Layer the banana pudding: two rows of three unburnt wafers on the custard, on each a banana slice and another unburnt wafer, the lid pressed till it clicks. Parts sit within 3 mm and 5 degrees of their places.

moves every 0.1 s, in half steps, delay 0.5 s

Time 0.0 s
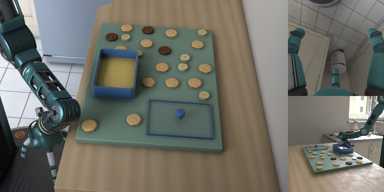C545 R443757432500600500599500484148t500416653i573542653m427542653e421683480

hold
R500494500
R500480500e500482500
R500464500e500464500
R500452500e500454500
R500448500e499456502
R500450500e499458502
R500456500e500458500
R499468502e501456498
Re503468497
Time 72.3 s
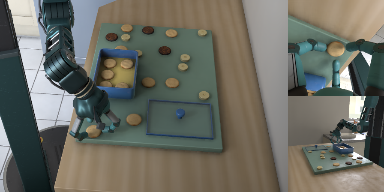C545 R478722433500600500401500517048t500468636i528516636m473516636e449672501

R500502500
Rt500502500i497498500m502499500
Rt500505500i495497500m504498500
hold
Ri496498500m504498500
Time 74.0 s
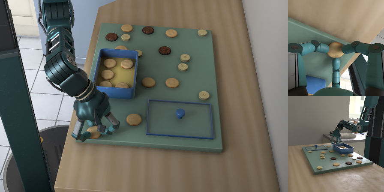C545 R478724433500600500401500517030t500475635i520511634m480511634e449672500

R517482551t500505501i496498501m504498501
R506496518500500494500t500504500i496498500m504498500
Rt500504500i496497500m504497500
Rt500504500i495497500m505497500
Rt500504500
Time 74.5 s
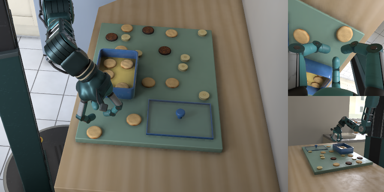C545 R482713443508600499402508516025t500478636i518510636m482510636e448673507

Rt500504500i495497500m505497500
Rt500504500i495497500m505497500
Rt500505500i495497500m505497500
Rt500502500i498499500m502499500
R500496497t500494500i508504499m493504499
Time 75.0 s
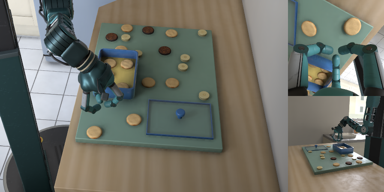C545 R483712447512599498402512517012t500485637i512507637m488507637e447674514

R500490497t500487500i513507499m488507499
R496488486500500503500t500483500i517510499m483510499
R491492474501500508500t500483500i516509500m484509500
R485512459501500511500t500489500
R483538449503500513500
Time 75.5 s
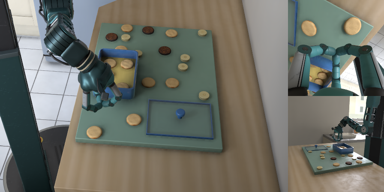C545 R483712447512599498402512516001t500490637i507504638m492504638e447674514

R484550450502500510500
R487546460501500508500
R489534475499500507500
R495524491
R500512497
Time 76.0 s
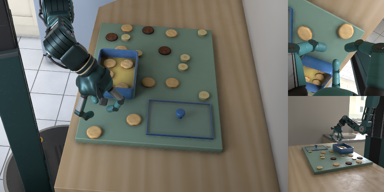C545 R481712441506600499402506516045t500468637i527515636m473515636e448673508

R500506500500500500500
hold
hold
hold
R502498494
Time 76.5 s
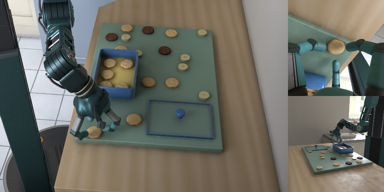C545 R478722433500600500401500516048t500468637i528516636m472516636e449672501

R505500488
R503506490
R501510496
R500510500
R502508501
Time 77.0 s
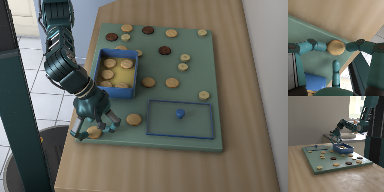C545 R478722433500600500401500516048t500468637i528516636m472516636e449672501

R500506503
hold
hold
Rt500503500i497499500m502499500
Rt500505500i496497500m504498500
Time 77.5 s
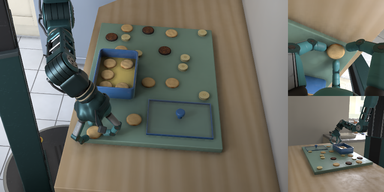C545 R479724431500600500401500516048t500468637i528516636m472516636e449671499

hold
Rt500505500i496498500m504498500
Rt500505500i496498500m504498500
Ri496498500m504498500
Rt500499500i499499500m499500500
Rt500500499i497499499m502499499
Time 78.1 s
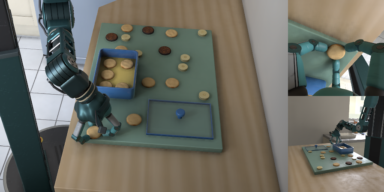C545 R479724432500600500401500516042t500471637i526515636m474515636e449671499

R500502500t500501498i496498497m504498497
R500494500i497498498m504498498
R500486500
R502470507t500502499i497498499m503498499
R506456518t500502500
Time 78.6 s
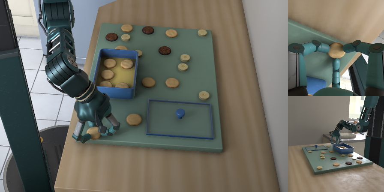C545 R479724432500600500401500516035t500474637i522513637m477513637e449671499

R514452546499500492500t500503501i498499502m502499502
R522456571499500483500t500503501i498499502m502499502
R526466590497500476500t500504501i498499502m502499502
R528474591495500475500t500504501i496498501m503498501
R518486559499500483500t500504500i496498500m504498500
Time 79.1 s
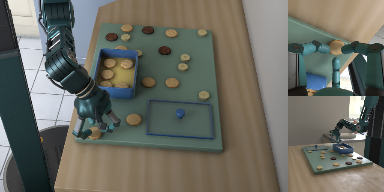C545 R479720432500600500401500516028t500476635i519511634m481511634e449671500

Rt500504500i496498500m504498500
Rt500504500i496497500m504497500
Rt500504500i496498500m504498500
R500500500t500504500i496497500m504498500
Rt500504500i496497500m504497500
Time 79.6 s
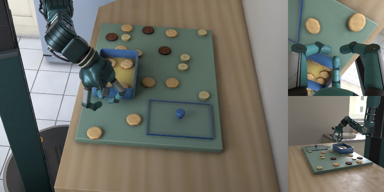C545 R485710451516599496403517516020t500482636i515509637m484509637e446674516

Rt500504500i496497500m504497500
R500500500t500504500i496497500m504497500
R500498497t500495500i506503500m495503500
R498490493499500502500t500488500i511507499m489506499
R496488483499500504500t500483500i516509499m485509499
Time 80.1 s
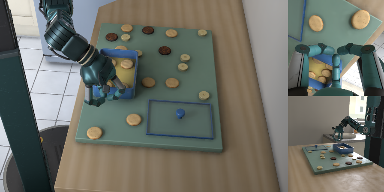C545 R486710452518598497403518516007t500488636i510506637m489506637e446674519

R490494465501500508500t500482500i517510500m484510500
R484512447503500513500
R479538432504500517500
R478554429504500517500
R480552436503500515500
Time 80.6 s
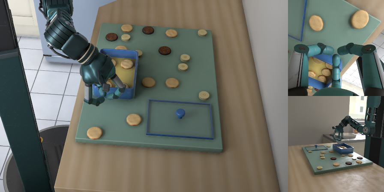C545 R485709451517599497403517516016t500483636i513508636m486508636e446674518

R485542456501500511500
R491530477499500507500
R496518492
R498508499
hold
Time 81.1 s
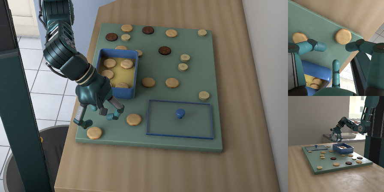C545 R480717437505600500401505516047t500468636i528516637m472516636e448673505

hold
hold
R504500495
R505500494
R504504495
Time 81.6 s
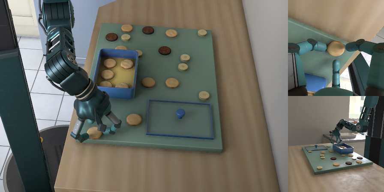C545 R479722432500600500401500516048t500468636i528516637m472516637e449671499

R501508498
R500510500
R500508500
hold
hold
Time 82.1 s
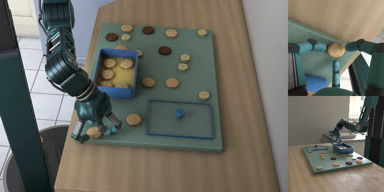C545 R479723431500600500401500516048t500468636i528516637m472516637e449671499

Rt500502500i498499500m502499500
Rt500505500i496498500m504497500
Ri496497500
Ri496497500m504497500
Rt500505500i496497500m504497500
Ri496497500m504497500
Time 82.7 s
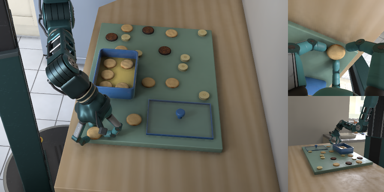C545 R479724431500600500401500516048t500468636i528516637m472516637e449671498

Rt500499500i499500500m501500500
Rt500500499i497498498m503498498
R500502500t500501498i496497497m504498497
R500496500
R502486501t500503499i496498498m504498498
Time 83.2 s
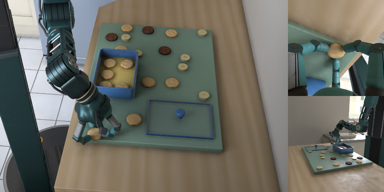C545 R479724431500600500401500516036t500473637i523513637m477513637e449671499

R502470507i497498499m503498499
R506456518t500502500
R512452544499500492500t500500502i501500503m499500503
R522456571499500483500t500504502i498499503m502499503
R526466590498500477500i498499502m502499502
R522476579497500479500t500505500i496498500m504498500
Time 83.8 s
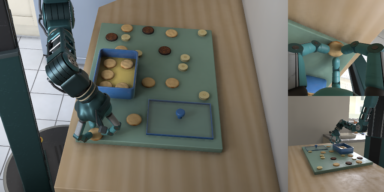C545 R479722431500600500401500517028t500476635i518511634m482511634e449671498

R512490544t500505500i495497500m505497500
R504498511501500496500t500505500
Rt500504500i496498500m504498500
Rt500504500i495497500m505497500
Rt500504500
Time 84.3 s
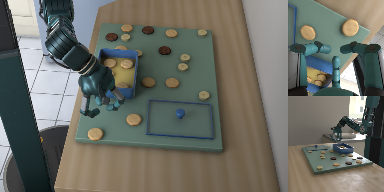C545 R484712446512599498402512516022t500480637i516509637m484509637e447674510

Rt500504500i495497500m504497500
Rt500505500i495497500m505497500
Rt500500499i500500499m500500499
R500494497t500493500i508504499m492504499
R500488494500500503500t500487501i513507499m488507499
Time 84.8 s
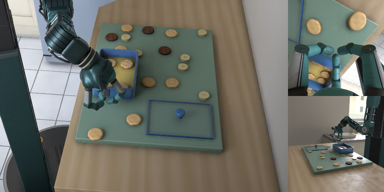C545 R485711449515599498403516516010t500486637i511506637m489506637e446674516

R494488479500500506500t500483501i516509500m484509500
R488496464501500508500t500484500i515509501m485509501
R483520446501500511500i511506500m489506500
R480544436503500515500
R481552439503500515500
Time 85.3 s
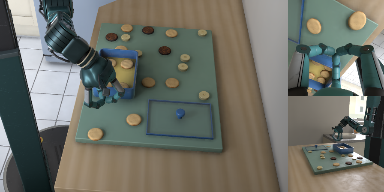C545 R485710449515599498403515517008t500486636i510506636m490506636e446674515

R484546450501500511500
R489536470499500507500
R494524485499500504500
R498514496
R500504500499500502500
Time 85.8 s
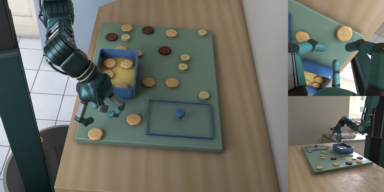C545 R481715437505600500402505517047t500468637i528516636m473516636e448673505

hold
hold
R504500493
R506500490
R505506491
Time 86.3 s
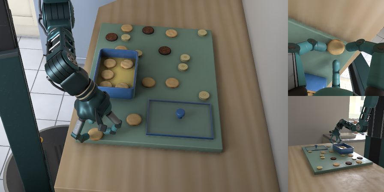C545 R479722431500600500401500516048t500468637i528516636m472516636e449671499

R503512497
R500512500
R500510500
hold
hold
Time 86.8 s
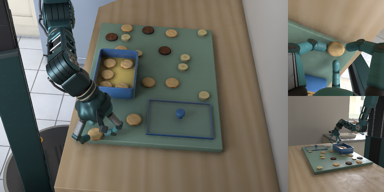C545 R480722430500600500401500516048t500468637i528516636m472516636e450671498

hold
Rt500505500i496497500m504497500
hold
Rt500504500
Rt500505500i496498500m504498500
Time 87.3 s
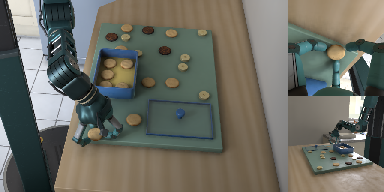C545 R480724430500600500401500516048t500468637i528516636m472516636e450671497

Rt500505500i496498500m504498500
Ri496498500m504498500
Rt500500499i498499499m502499499
Rt500501498i496498497m504498497
R499500502i496498497m504498497
R500492500
